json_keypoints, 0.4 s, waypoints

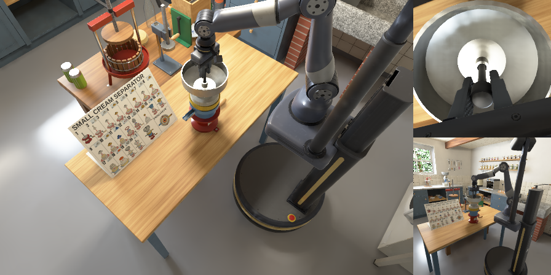R 443 240 343, 1 1 -100, 1 100 1, 24. Base. Camera -66 838 1155, 33 -39 -86, -76 -65 1
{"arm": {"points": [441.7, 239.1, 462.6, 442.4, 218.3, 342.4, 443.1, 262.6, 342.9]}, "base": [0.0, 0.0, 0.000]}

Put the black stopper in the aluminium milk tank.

{"arm": {"points": [442.2, 239.0, 462.0, 442.2, 210.4, 341.9, 443.0, 268.7, 342.1]}, "base": [-0.1, 0.1, 0.000]}
